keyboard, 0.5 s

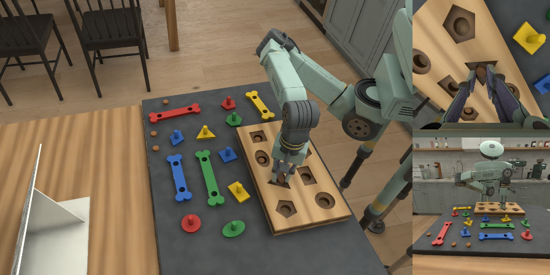R 212 761 521, 0 100 0, -92 0 38, 21. Base. Camera 822, -1 75 66, 100 1 0

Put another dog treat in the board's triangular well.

> f3 x3
